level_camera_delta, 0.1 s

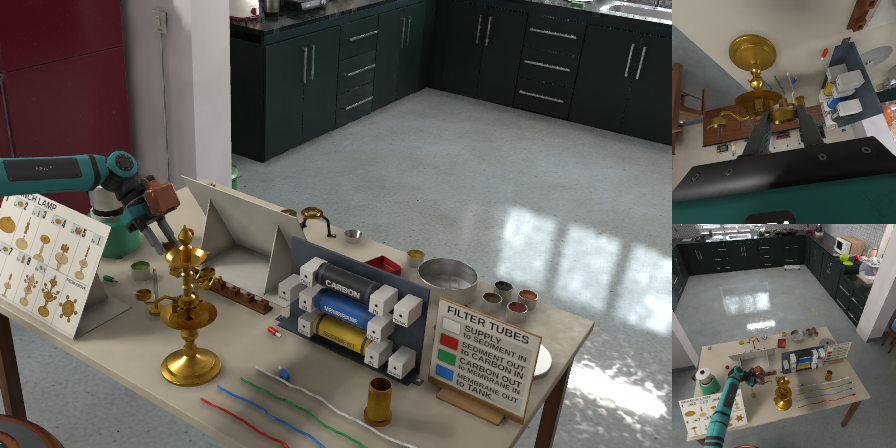R -366 920 1608, 60 68 -42, 58 -1 82, 35. Base. Camera 1173, 2 46 89, 100 -5 0

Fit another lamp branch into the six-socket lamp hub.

R490498455497523497465 B500500500
